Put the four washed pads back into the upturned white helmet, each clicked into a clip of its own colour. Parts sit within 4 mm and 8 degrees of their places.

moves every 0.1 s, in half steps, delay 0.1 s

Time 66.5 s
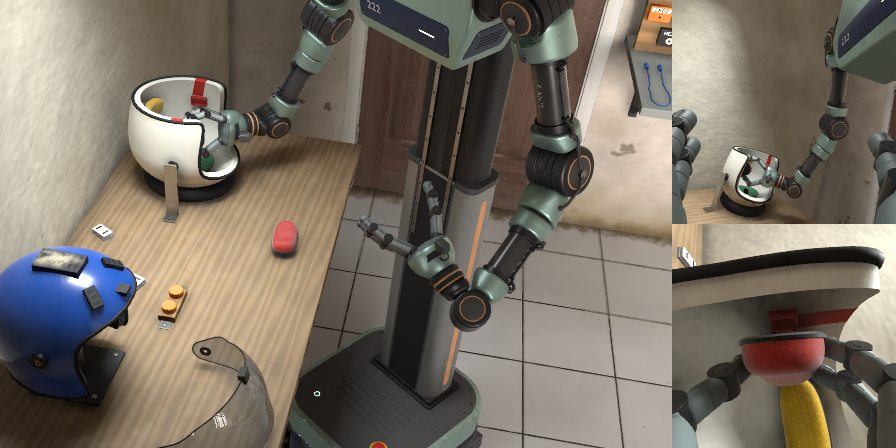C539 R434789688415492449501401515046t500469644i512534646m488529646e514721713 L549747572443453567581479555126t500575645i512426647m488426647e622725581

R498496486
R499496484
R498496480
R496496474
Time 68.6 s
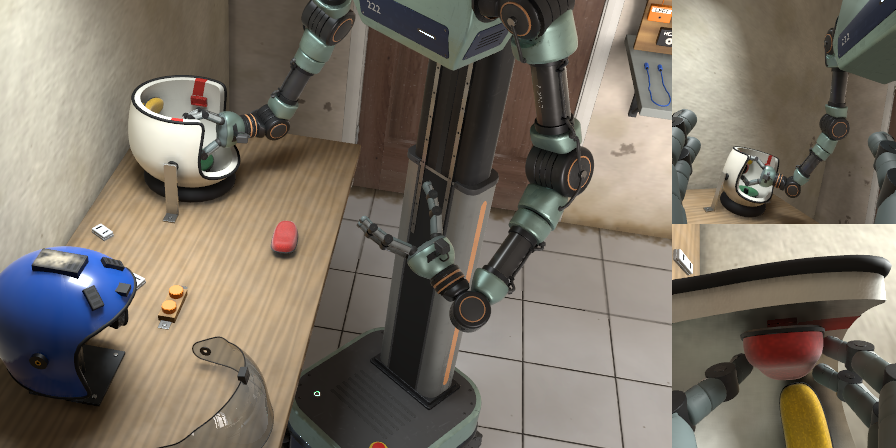C539 R434789687414492449500401515049t500467644i512536647m488530646e515721713 L549747572443453567581479555126t500575645i512426647m488426647e622725581

R540498518507496502500t500488501i500512500m500514501
R554496524514488504500t500484501i500514500m500518501
R561494526525476510500i500510500
R561494520535468515500t500492500
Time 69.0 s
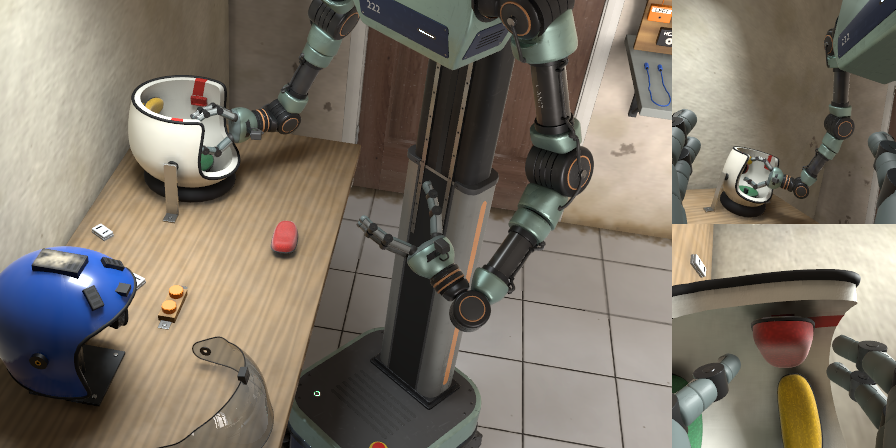C539 R443789691417494444501400509074t500455645i512547647m488544647e518719717 L549747572443453567581479555126t500575645i512426647m488426647e622725581

R561496507543462518500
R556500493544458519500i500501500
R552506480546456521500t500499500
R552510472547458522500
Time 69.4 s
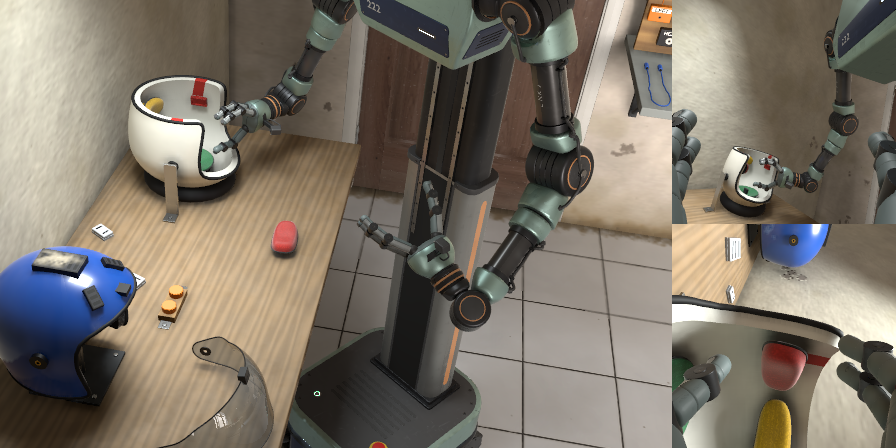C539 R456789691437505423516403481083t500450645i512549647m488550647e520713725 L549747573443453567581479555126t500575645i512426647m488426647e622725581

R551512464545458524500
R550516460543456523500
R548520457543456523500
R546524456541456525500
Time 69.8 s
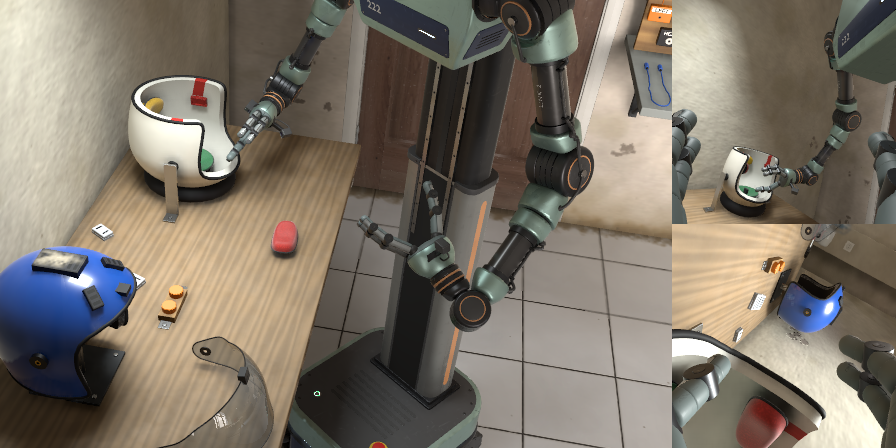C539 R467793683460523411541418460083t500449645i512550647m488550647e521707732 L549747573443453567581479555126t500575645i512426647m488426647e622725581

R545524454540454526500
R545526451541454528500
R549532450542454529500
R548534452540456529500
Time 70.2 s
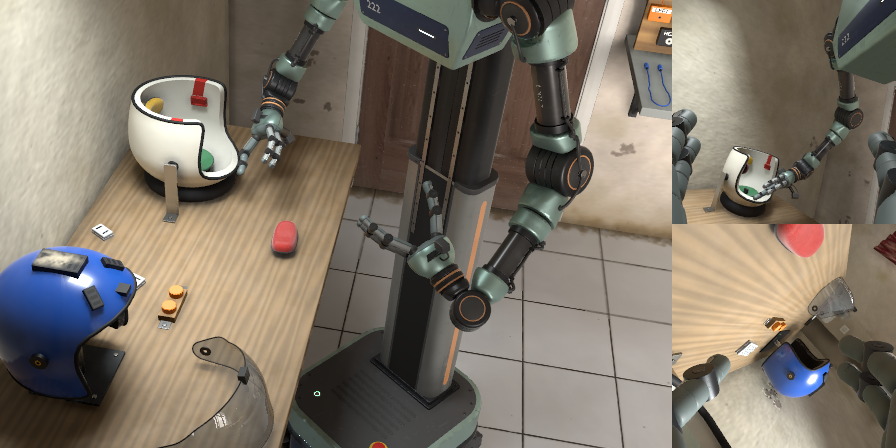C539 R477799673483544412570442457084t500449645i512550647m488550647e522703736 L549747573443453567581479555126t500575645i512426647m488426647e622725581

R546534453535456530500
R544534453534456532500
R542532457532458533500
R539532460531462531500
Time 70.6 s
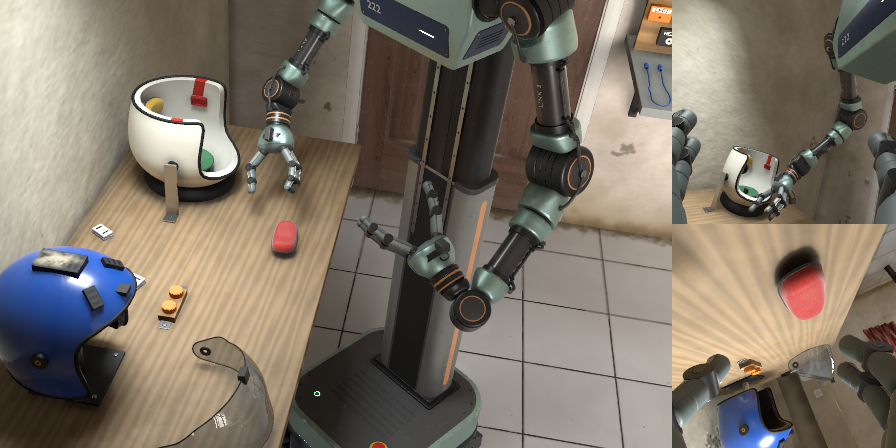C539 R487807663496563423591471471084t500449645i512550647m488550647e526704734 L549747573443453567581479555126t500575645i512426647m488426647e622725581

R536530465527464530500
R533528468524468527500
R527522476519474521500
R518516484513482515500
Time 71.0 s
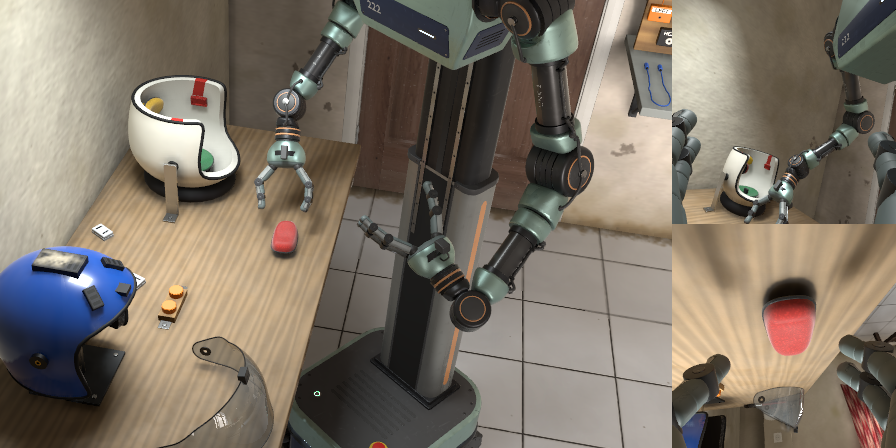C539 R495814656499576435599494491084t500449645i512550647m488550647e534708728 L549747572443453567581479555126t500575645i512426647m488426647e622725581

R509508492508490509500
hold
hold
hold
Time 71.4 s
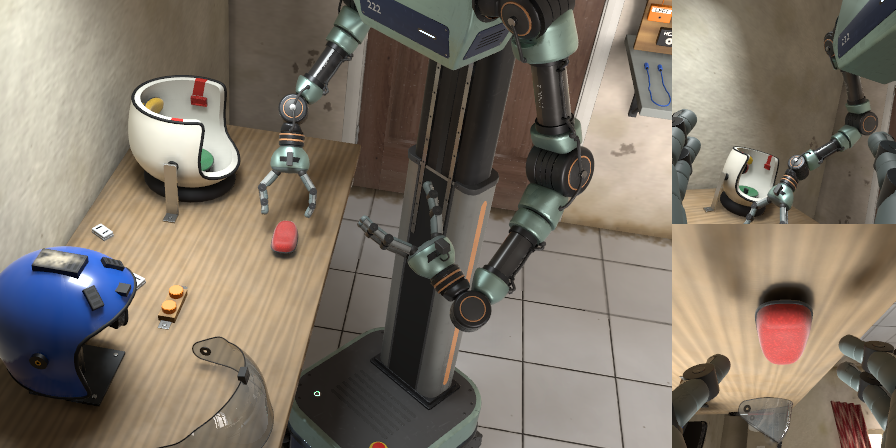C539 R496815655498579439600500497084t500449645i512550647m488550647e537710725 L549747572443453567581479555126t500575645i512426647m488426647e622725581

hold
R501500501
hold
R501500501
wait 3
R502516487500508500500t500509500i500492500m500492500
R500534473500514500500t500512500i500488500m500489500
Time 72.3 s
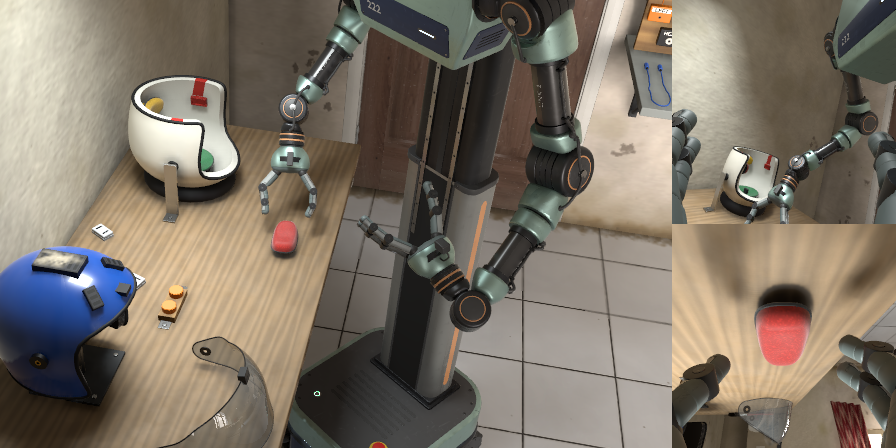C539 R496816655498579439600500497083t500449645i512550647m488550647e537710725 L549747573443453567581479555126t500575645i512426647m488426647e622725581

R499544463500510500500t500511500i500488500m500489500
R499544463500504500500t500507500i500488500m500488500
R497536470t500508500i500488500m500488500
R498526480t500511500i500488500m500488500
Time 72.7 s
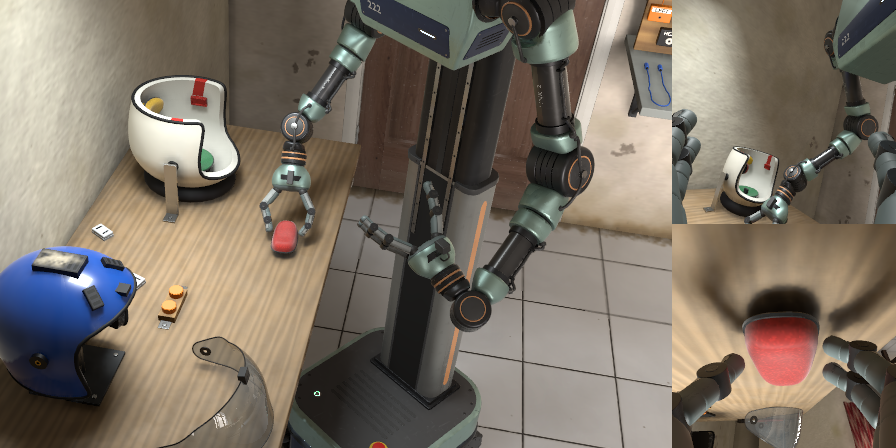C539 R496825647494579439600500490058t500461646i512536647m488536647e539716716 L549747572443453567581479555126t500575645i512426647m488426647e622725581

R498512491500500500500t500511500i500495500m500494500
R500504497t500501500i500498500m500499500
Rt500512497i500489497m500491497
Rt500523493i500479495m500481495
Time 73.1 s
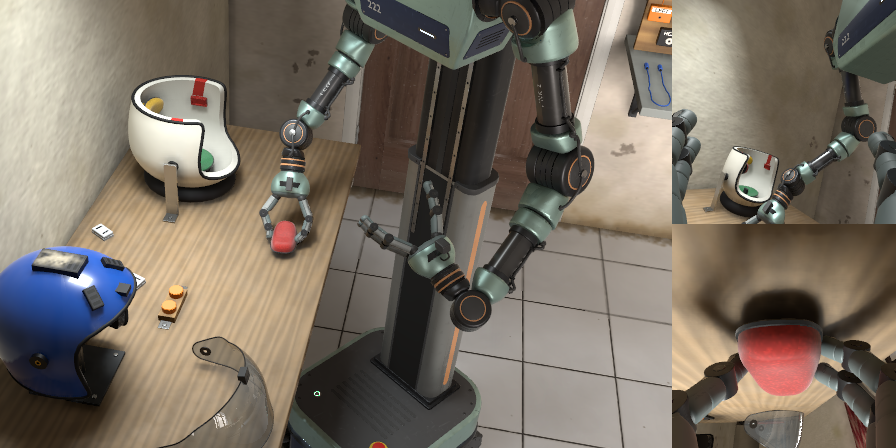C539 R496827646494579439600500490051t500464646i512533647m488531647e538718712 L549747573443453567581479555126t500575645i512426647m488426647e622725581

Rt500533488i500473492m500475492
Rm500477493
Rm500476493
Ri500473492
R500500500
R500490500
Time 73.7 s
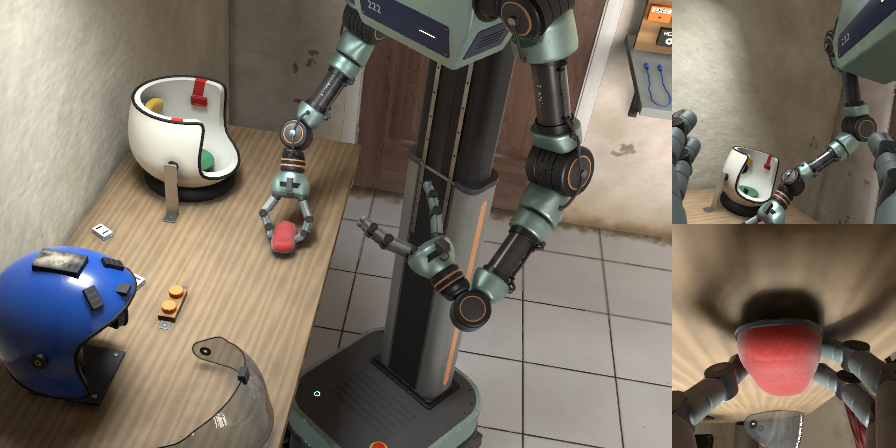C539 R496827646494579439600500490047t500466645i512532646m488529646e538718712 L549747573443453567581479555126t500575645i512426647m488426647e622725581

R500476500
R498456507500502503500
R493446517501506510500
R485452535503516524500
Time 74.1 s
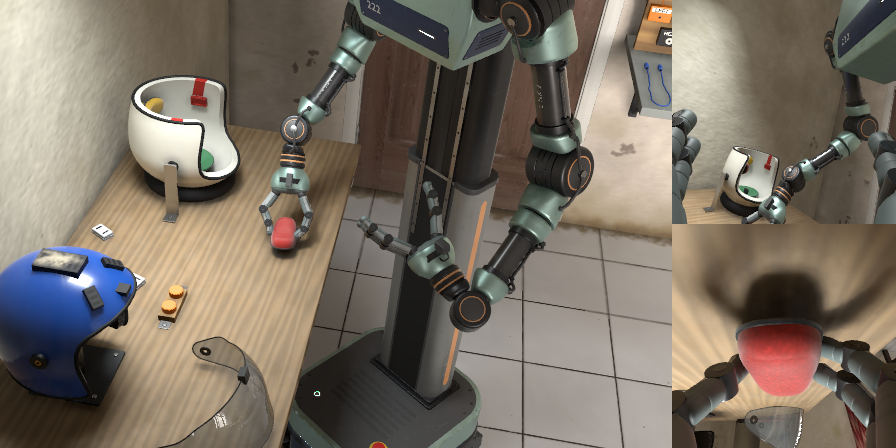C539 R496822646493579439599501490047t500466645i512532646m488529646e539716715 L549747572443453567581479555126t500575645i512426647m488426647e622725581

R478466550505522536500
R477476553508524539500
R478482547510522534500
R478484539511522530500
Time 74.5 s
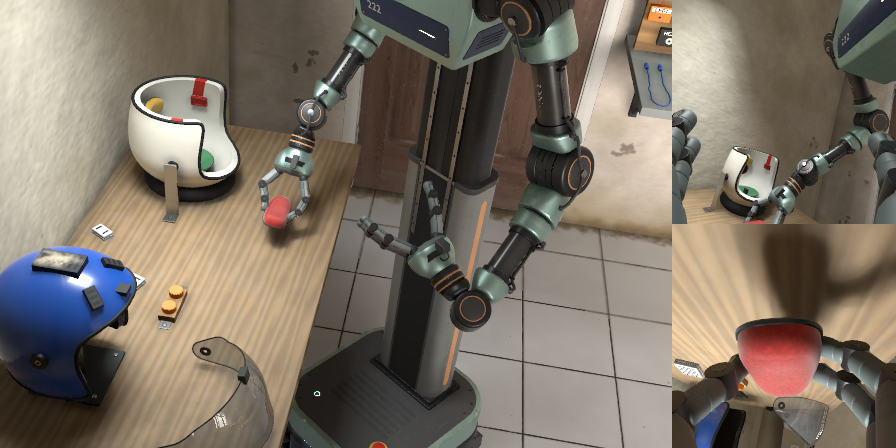C539 R491814655468577444595522477047t500466645i512532646m488529646e547708721 L549747573443453567581479555126t500575645i512426647m488426647e622725581

R475482544515526532500
R472478547519532536500
R470474551525536537500
R468472551529538536500
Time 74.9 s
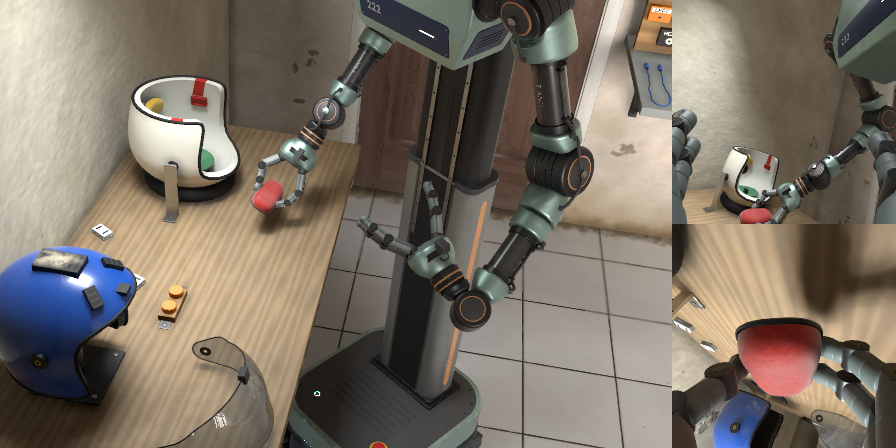C539 R485810665441571461581547464047t500466645i512532646m488529646e554705720 L549747572443453567581479555126t500575645i512426647m488426647e622725581

R465472551531538534500
R462472548531538531500
R458470549533540527500
R456470550534540526500
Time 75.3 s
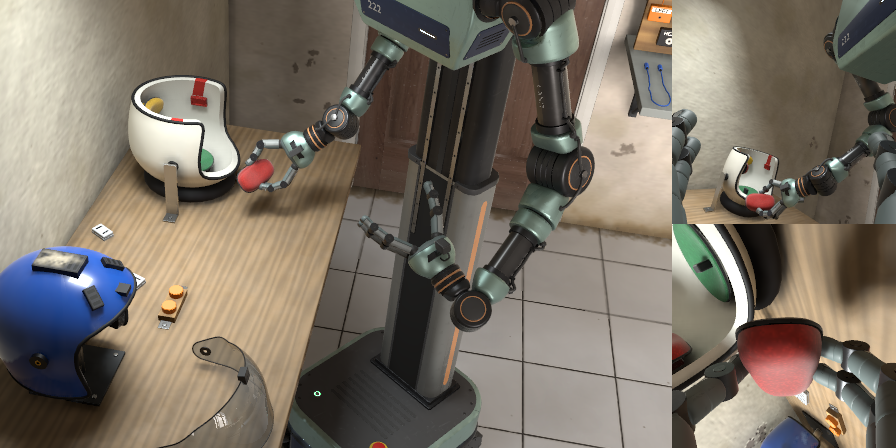C539 R477804677419558494555573459047t500466645i512532646m488529646e560707712 L549747572443453567581479555126t500575645i512426647m488426647e622725581

R452470551536540525500
R448472552537540523500
R442472552536540522500
R436474555536542522500
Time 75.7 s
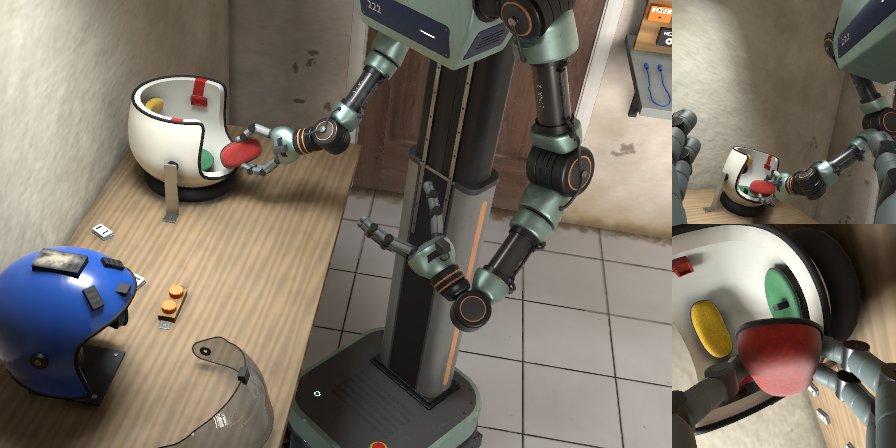C539 R468798688414540531530590467047t500466645i512532646m488529646e555713705 L549747572443453567581479555126t500575645i512426647m488426647e622725581

R432476553537542520500
R429480553537544518500
R428486554535544515500
R425490554533544513500
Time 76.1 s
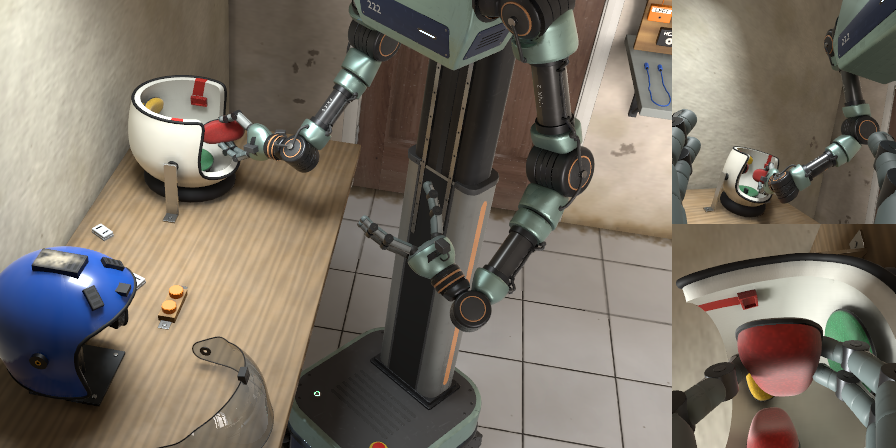C539 R455792701424516563510599487047t500466645i512532646m488529646e538724698 L549747572443453567581479555126t500575645i512426647m488426647e622725581

R438494545526536511500
R454494533518526508500
R478496520510514502500
R494498508503506500500
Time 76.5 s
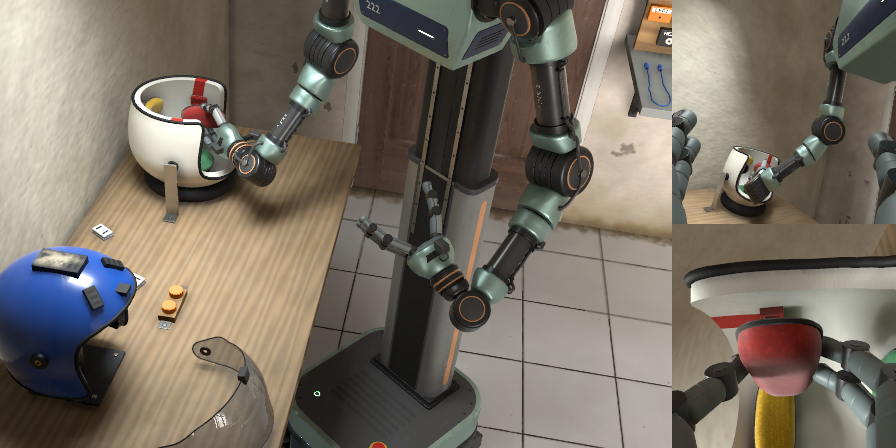C539 R443791710443496582501600506047t500466645i512532646m488529646e515729689 L549747572442453567581479555126t500575645i512426647m488426647e622725581

hold
hold
R490494509503506500500
R479492519507512502500
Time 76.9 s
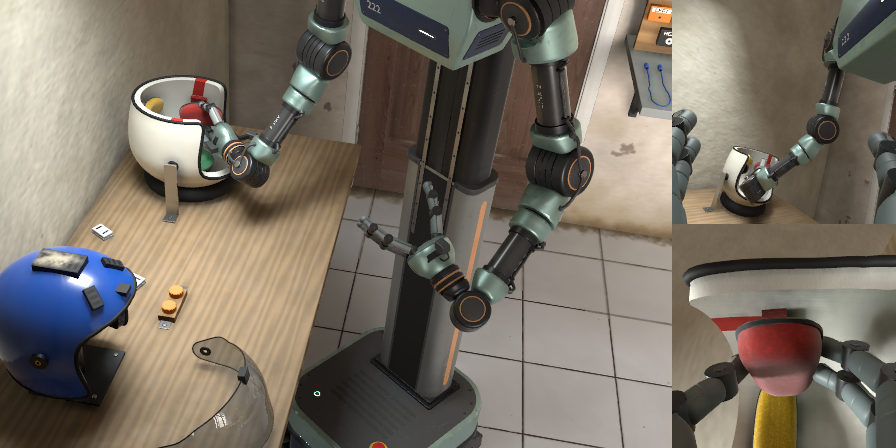C539 R442790711445494584501600507047t500466645i512532646m488529646e513729687 L549747572443453567581479555126t500575645i512426647m488426647e622725581

R478492523506514503500
R483494523504510502500
R492496521
R499496517
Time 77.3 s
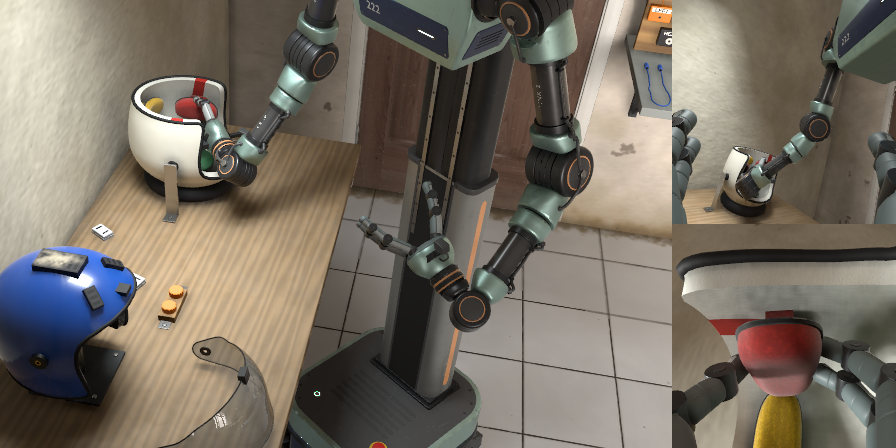C539 R438789716452490587500599511047t500466645i512532646m488529646e505729685 L549747572442453567581479555126t500575645i512426647m488426647e622725581

R506496516
R506496519
R505496520
R504496526
